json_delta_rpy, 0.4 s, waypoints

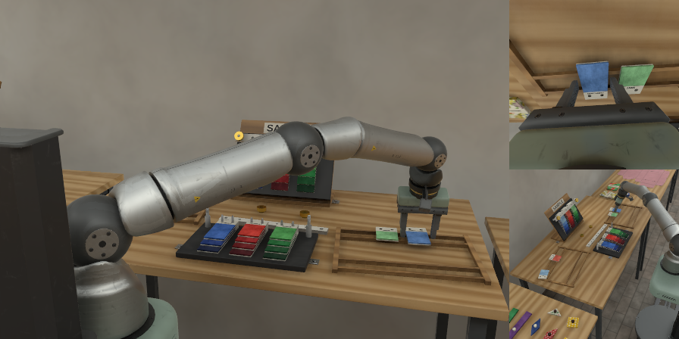R 614 -513 26, 28 2 -96, -10 100 -1, 60. Base. Camera -618 -448 533, 92 26 -28, 27 -96 -1

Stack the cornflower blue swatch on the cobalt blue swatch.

{"arm": {"position": {"x": 0.1, "y": 0.0, "z": 1.0}, "grip": 0.41}, "base": {"forward": 0.0, "left": 0.2, "turn_left": 0.0}}
